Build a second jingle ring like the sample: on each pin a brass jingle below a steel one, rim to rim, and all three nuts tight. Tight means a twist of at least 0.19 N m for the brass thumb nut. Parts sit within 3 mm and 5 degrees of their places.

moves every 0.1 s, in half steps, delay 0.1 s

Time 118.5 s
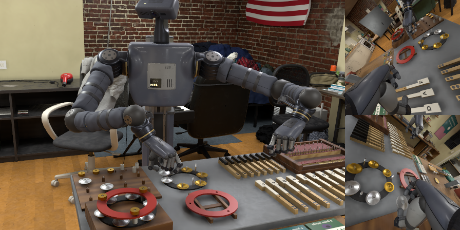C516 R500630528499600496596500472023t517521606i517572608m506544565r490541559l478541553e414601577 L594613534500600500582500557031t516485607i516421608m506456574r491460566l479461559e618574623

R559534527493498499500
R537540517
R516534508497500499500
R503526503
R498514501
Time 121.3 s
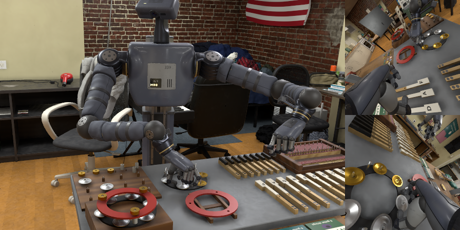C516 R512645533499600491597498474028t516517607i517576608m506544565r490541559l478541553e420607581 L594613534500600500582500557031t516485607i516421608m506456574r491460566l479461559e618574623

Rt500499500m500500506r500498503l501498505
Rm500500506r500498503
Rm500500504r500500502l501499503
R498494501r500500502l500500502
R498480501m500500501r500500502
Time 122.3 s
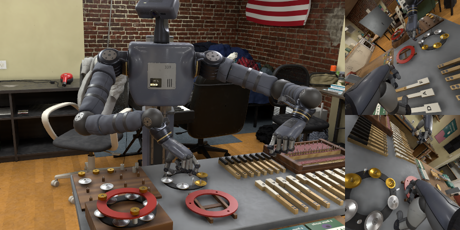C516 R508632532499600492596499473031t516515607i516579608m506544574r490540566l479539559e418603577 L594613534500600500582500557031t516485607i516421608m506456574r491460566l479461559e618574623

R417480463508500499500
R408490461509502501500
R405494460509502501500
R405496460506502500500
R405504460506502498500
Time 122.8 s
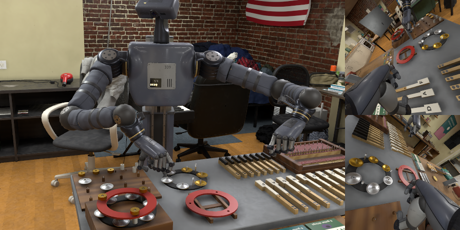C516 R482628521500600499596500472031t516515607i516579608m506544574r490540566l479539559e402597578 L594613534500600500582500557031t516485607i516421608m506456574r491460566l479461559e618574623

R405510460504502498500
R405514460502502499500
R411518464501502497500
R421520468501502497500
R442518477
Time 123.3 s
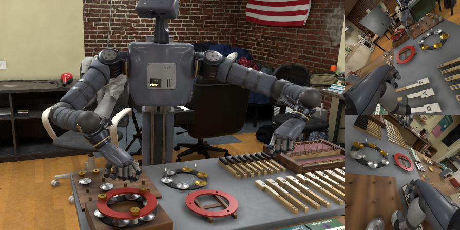C516 R457632511502600501595498470031t516515607i516579608m506544574r490540566l479539559e394595582 L594613534500600500582500557031t516485607i516421608m506456574r491460566l479461559e618574623

R465516484
R484512494
hold
hold
R500500500
hold
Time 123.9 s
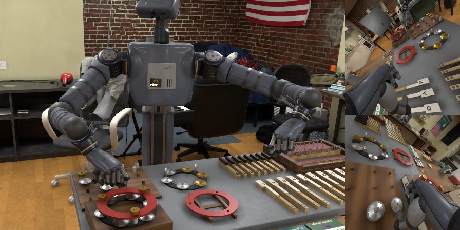C516 R452634508502600501595498470031t516515607i516579608m506544574r490540566l479539559e393595582 L594613534500600500582500557031t516485607i516421608m506456574r491460566l479461559e618574623

R500502500t499499502i499501502
R500506500
R500516500
R500524500
R500526500
R500526500
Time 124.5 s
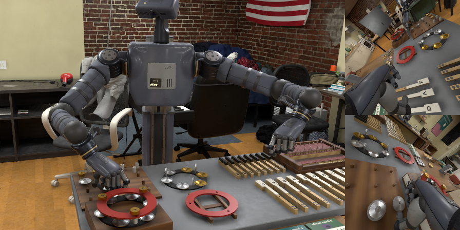C516 R453638508502600501595498470032t515514609i515580610m506544574r490540566l479539559e394596583 L594613534500600500582500557031t516485607i516421608m506456574r491460566l479461559e618574623

R500522500
R500516500
R500508500
hold
hold
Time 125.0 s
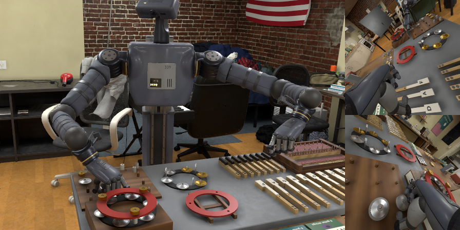C516 R453643508502600501595498470032t515514609i515580610m506544574r490540566l479539559e395598583 L594613534500600500582500557031t516485607i516421608m506456574r491460566l479461559e618574623

hold
Rt501504497i501492497
R501500502i501490498
Rt501504498i501497498
Rt501505500i501497500
Ri500499500
Ri500499500
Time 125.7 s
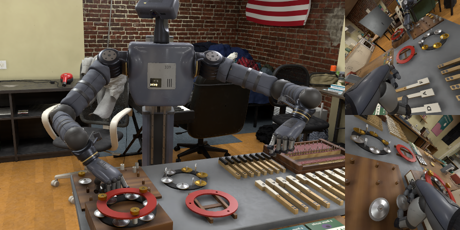C516 R453643508502600501595498470023t516520607i517573608m506544574r490540566l479539559e395598583 L594613534500600500582500557031t516485607i516421608m506456574r491460566l479461559e618574623

Rt500500499i500498499m500500499
Rt500502499i501495498m500500497r500500497l500500498
R500500500
R500498500t500504499i501494498m500500497r500500497l501500497
R498496501m500500497r500500497
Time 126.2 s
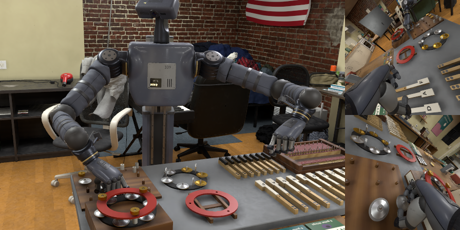C516 R453643508502600501595498470022t517520606i517572607m506544572r490540563l479540558e395598583 L594613534500600500582500557031t516485607i516421608m506456574r491460566l479461559e618574623

Ri500495499m500500497l501501498
R498496501m500500497r500500497l500500498
hold
Rm500500497r499501498l500500498
hold
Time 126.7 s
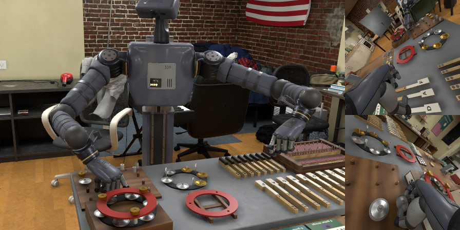C516 R453642509502600501595498470021t517521607i517572608m506544567r490540559l479540554e394598583 L594613534500600500582500557031t516485607i516421608m506456574r491460566l479461559e618574623

R499500498
hold
Rm500501500r500502499l500501499
R500494500
R500480500
R503464503
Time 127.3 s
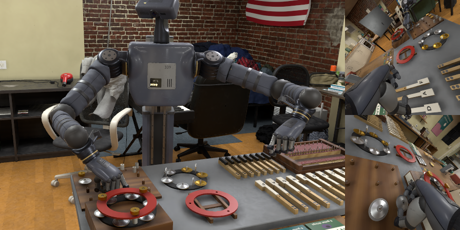C516 R453640508502600501595498470022t517521607i517571608m506545565r490543558l478541552e394597583 L594613534500600500582500557031t516485607i516421608m506456574r491460566l479461559e618574623

R514450507
R532450515
R555462522501500502500
R577476533501498502500e517498489
R590486538
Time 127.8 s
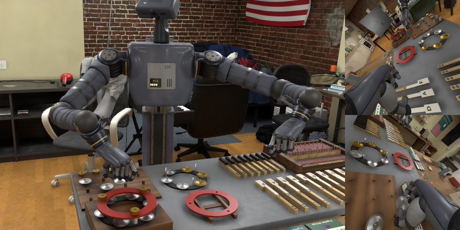C516 R462630512501600501595499470022t517521607i517571608m506545565r490543558l478541552e394595581 L594613534500600500582500557031t516485607i516421608m506456574r491460566l479461559e618574623

R594490538498498501500
R595492540
R595494540498500501500
R595498540498498501500
R595502540496498500500
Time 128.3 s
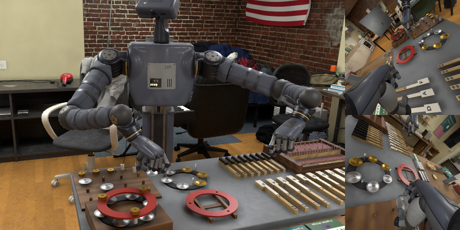C516 R488628523500600500596500471022t517521607i517571608m506545565r490543558l478541552e404597578 L594613534500600500582500557031t516485607i516421608m506456574r491460566l479461559e618574623

R595508540494498500500
R593512541493498499500
R593512541493500499500
R591514540495500498500
R585518536495498498500
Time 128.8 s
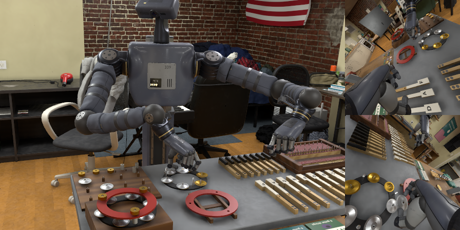C516 R516631535500600494596498473022t517521607i517571608m506545565r490543558l478541552e423602576 L594613534500600500582500557031t516485607i516421608m506456574r491460566l479461559e618574623

R569526530495498498500
R548534521496500500500
R525536513
R509528505
R500518500
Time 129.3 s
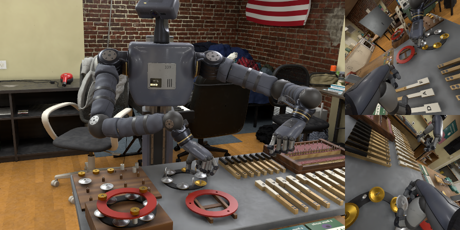C516 R528639540501600492596497473022t517521607i517571608m506545565r490543558l478541552e432606579 L594613534500600500582500557031t516485607i516421608m506456574r491460566l479461559e618574623

R499508498
hold
hold
hold
R498500501t498503499i501495498
hold
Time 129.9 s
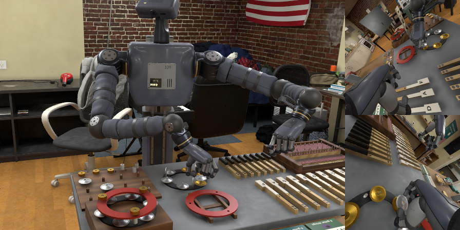C516 R528640540501600491596497473022t517521607i517571608m506545565r490543558l478541552e432606579 L594613534500600500582500557031t516485607i516421608m506456574r491460566l479461559e618574623

R500502500498500501500
R502504499
R503508501498498501500
R501512502
R500514500
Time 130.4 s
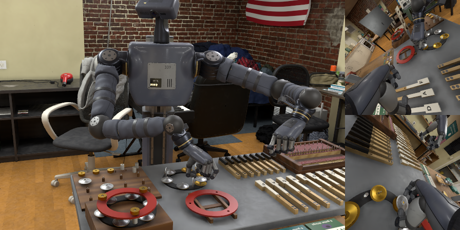C516 R528641540500600490597497474022t515521607i517572608m506545565r490543558l478541552e432606579 L594613534500600500582500557031t516485607i516421608m506456574r491460566l479461559e618574623

R500516500
R500512500
R500508500
R500504500
hold
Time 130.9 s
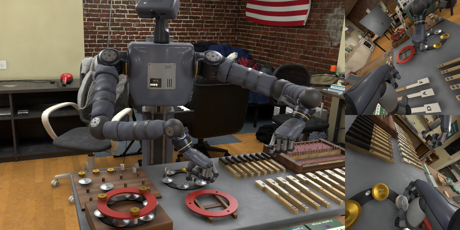C516 R528645540500600490597497474022t515521607i517571608m506545565r490543558l478541552e432607580 L594613534500600500582500557031t516485607i516421608m506456574r491460566l479461559e618574623

hold
R498500501t500502499i500496499
Rt500501500i500499500
Rt500499500i500501500
Rt500497500i500502500
Rt499496500i500504500
Rt498496501i500505500
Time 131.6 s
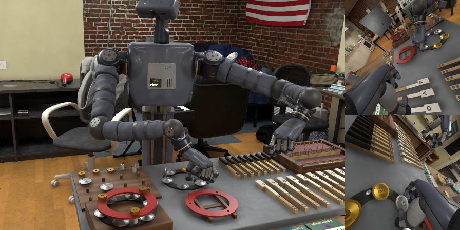C516 R528645540500600490597497474024t515519607i517573608m506545565r490543558l478541552e432608580 L594613534500600500582500557031t516485607i516421608m506456574r491460566l479461559e618574623

Rt500496501i500505500m500499504r500498503l500498502
Rt501498500i499503499m500500506r500499504l501498503
Rm500500506r500500504l501498503
Rm500500505r500500504l501499503
R500498500r500500502
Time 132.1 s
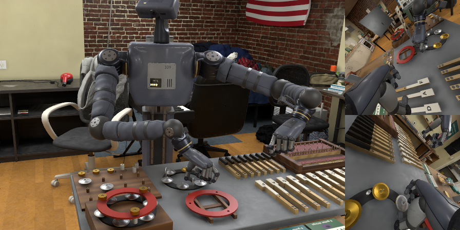C516 R528645540500600490597497474031t515515607i516578607m506544571r490541561l479539555e432608580 L594613534500600500582500557031t516485607i516421608m506456574r491460566l479461559e618574623

R500488500r500500502l500500502
R500474500r500500502
R496454500500502500500l500500501
R488440498r500499501l500500501
R469444493502506499500r500499501
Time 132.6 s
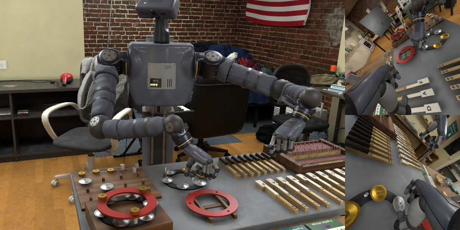C516 R527637540500599490596497473031t516515607i516578607m506544574r490541565l479538558e431605578 L594613534500600500582500557031t516485607i516421608m506456574r491460566l479461559e618574623

R448458489504512500500l500501501e459486489
R426474483506518500500
R410484482506522500500
R403492480508524499500
R402492478508524499500
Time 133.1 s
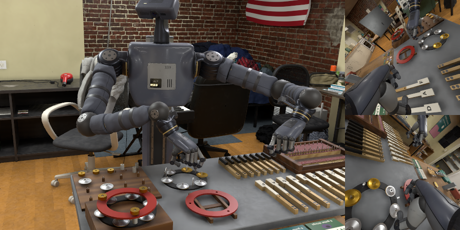C516 R512629536500600493592498461031t516515607i516578607m506544574r490540566l478539559e419603578 L594613534500600500582500557031t516485607i516421608m506456574r491460566l479461559e618574623

R402496478507522501500
R403498480506522500500
R403500480506524498500
R403504480504522498500
R402510478504522498500
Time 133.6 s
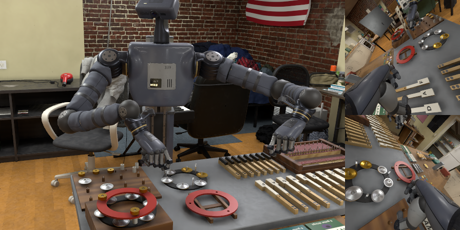C516 R485628531501600500581499441031t516515607i516578607m506544574r490540566l478539559e399603584 L594613534500600500582500557031t516485607i516421608m506456574r491460566l479461559e618574623

R403512480503524497500
R401512481503524497500
R403512480500522496500
R414516482501520497500
R429518486501516497500
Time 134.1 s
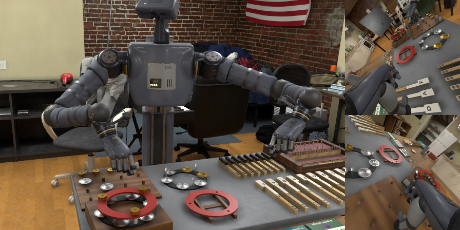C516 R455631525505600501565498424031t516515607i516578607m506544574r490540566l478539559e380600597 L594613534500600500582500557031t516485607i516421608m506456574r491460566l479461559e618574623

R453514492501512497500
R476512495
R490506498
hold
hold
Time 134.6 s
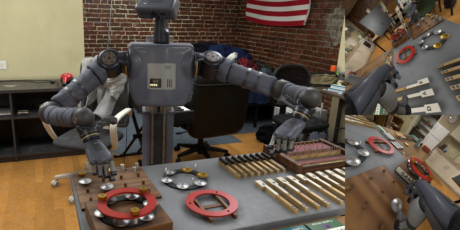C516 R446634523506600502559498420031t516515607i516578607m506544574r490540566l478539559e377599601 L594613534500600500582500557031t516485607i516421608m506456574r491460566l479461559e618574623

R500506500t500498502i500501503
R500512500
R503520501
R503526501
R501528502
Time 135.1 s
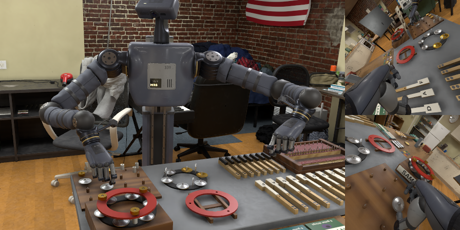C516 R447638523506600502560498420033t515514609i516579610m506544574r490540566l478539559e377601602 L594613534500600500582500557031t516485607i516421608m506456574r491460566l479461559e618574623

R500526500
R498520501501500502500
R498512501
R500504500
hold
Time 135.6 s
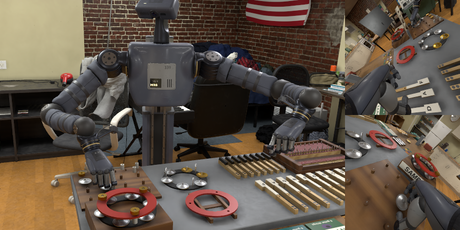C516 R446643523505600502560498420033t516514609i516579610m506544574r490540566l478539559e378602602 L594613534500600500582500557031t516485607i516421608m506456574r491460566l479461559e618574623

hold
Rt501505497i501492497
Ri501491497
Rt500505498i500497498
Rt500505500i500497500
Rt500502500
Rt501503499i501495499m500500497r500500497l501500498
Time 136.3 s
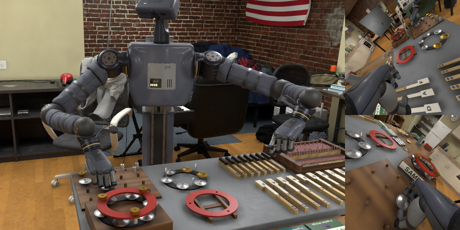C516 R447643523505600502560498420023t516520607i516573608m506544574r490540566l478539559e378602602 L594613534500600500582500557031t516485607i516421608m506456574r491460566l479461559e618574623

Rt500503499i501495498
R500498500t500504499i501495498m500500497r500500497l501500497
R502496499t500505499i500496499m500500497r500500497
R502496499t500503499i500498500m500500497r500500497l500500498
R502496499t501502500i500503501m500500504r500501503l500500502
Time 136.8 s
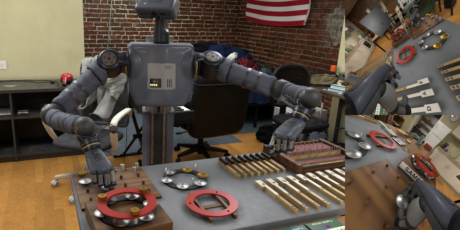C516 R446642523505600502559498420019t516521606i517567606m506544570r490540562l479539556e378602602 L594613534500600500582500557031t516485607i516421608m506456574r491460566l479461559e618574623

Rt501502500l500500502
Rm500500505
Rt500501501r500500502l500500502
Rt500501500
R500500500t500496500i499505500
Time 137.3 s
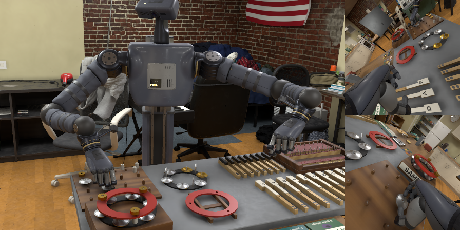C516 R447642523506600502560498420018t517524606i517570607m506544574r490541565l479539558e378602602 L594613534500600500582500557031t516485607i516421608m506456574r491460566l479461559e618574623

Rt498489503i498511503
Rt498488503
Rt499494502i499505502
Rt500499500
R500496500
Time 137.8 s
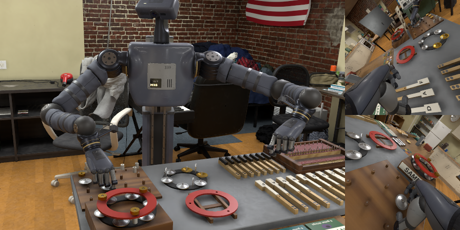C516 R447642523506600502560498420034t515512609i516580610m506544574r490541566l479539559e378602602 L594613534500600500582500557031t516485607i516421608m506456574r491460566l479461559e618574623

R500492500
R500488500t500501500
R500486500
R500486500499500498500
R500488500
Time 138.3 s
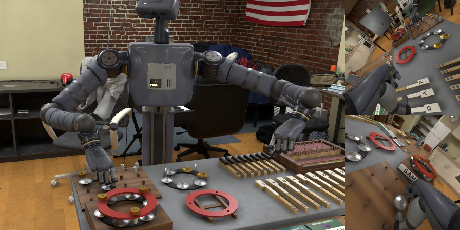C516 R447639523506600502560498420033t516514609i515580610m506544574r490541566l479539559e378601601 L594613534500600500582500557031t516485607i516421608m506456574r491460566l479461559e618574623

hold
hold
hold
R500500500501494502500
R502502499501488502500
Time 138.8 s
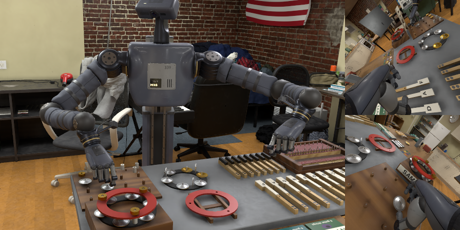C516 R447638523506600502560498420033t516514609i515580610m506544574r490541566l479539559e377601601 L594613534500600500582500557031t516485607i516421608m506456574r491460566l479461559e618574623

R502504499500480504500
R502508499499474507500
R502512499499476507500
R501516497500482504500
R500516500501490502500
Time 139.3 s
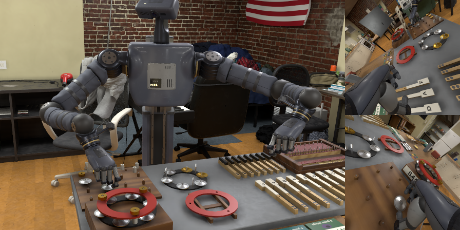C516 R447640523501600502573501432033t516514609i515580610m506544574r490541566l479539559e378600599 L594613534500600500582500557031t516485607i516421608m506456574r491460566l479461559e618574623

R500514500
hold
hold
hold
Rt500505497i501492497
R501500502i501490497
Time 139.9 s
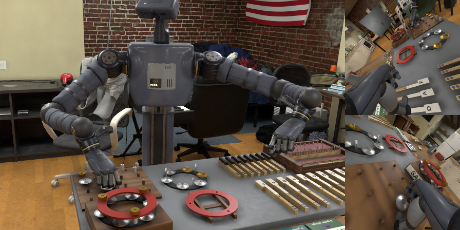C516 R447643523500600502576501435033t516514609i515580610m506544574r490541566l479539559e379600598 L594613534500600500582500557031t516485607i516421608m506456574r491460566l479461559e618574623

Rt501504498i501497498
Rt501505500i500497500
Rt501504500
hold
Rt499500499i500498499m500500499
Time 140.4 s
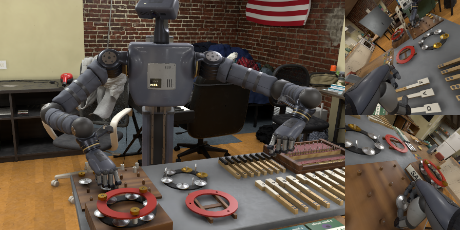C516 R447643523500600502576501435023t517520607i517572608m506544574r490541566l479539559e379600598 L594613534500600500582500557031t516485607i516421608m506456574r491460566l479461559e618574623

Rt500502499i501496498m500500497r500500497l500500498
hold
Rt501504499i501496499m500500497r500500497l501500497
R498498501t500504499m500500497r500500497
R500496500m500500497l501501498
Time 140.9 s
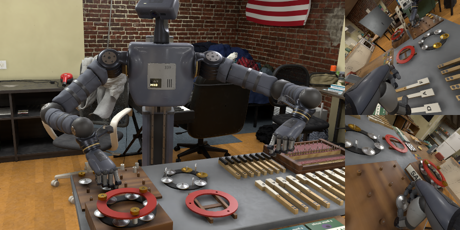C516 R447642523500600502576501435022t517521606i517572607m506544571r490541563l479539557e379600598 L594613534500600500582500557031t516485607i516421608m506456574r491460566l479461559e618574623

Ri500495499m500500497r500500497l500500498
hold
Rt500503499m500500497r499501498l500500498
hold
hold
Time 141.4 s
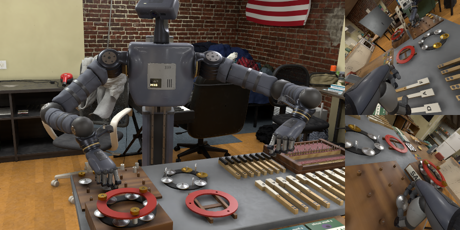C516 R447642523500600502576501435022t517521607i517572608m506544566r490541559l479540554e379600598 L594613534500600500582500557031t516485607i516421608m506456574r491460566l479461559e618574623

R500486500r500501499l500501499
R501470502
R507454506
R518446512
R539454527
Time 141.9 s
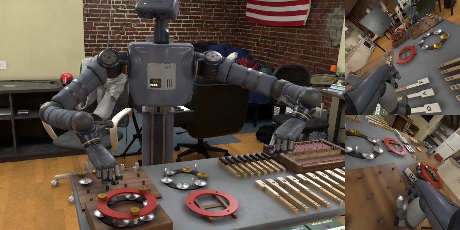C516 R448635524500600502576501435022t517521607i517572608m506544565r490542558l478541553e378598597 L594613534500600500582500557031t516485607i516421608m506456574r491460566l479461559e618574623

R560470540498502501500
R577482550498504501500
R584490556
R587492557500502500500
R587494557498504501500
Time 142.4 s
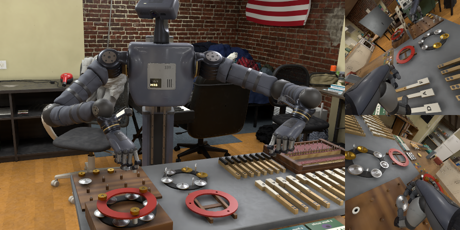C516 R467628536500600501575501434022t517521607i517572608m506544565r490542558l478541553e386602593 L594613534500600500582500557031t516485607i516421608m506456574r491460566l479461559e618574623

R587496557
R587500557498502501500
R589504556496504502500
R589510556494504502500
R587512557493502503500
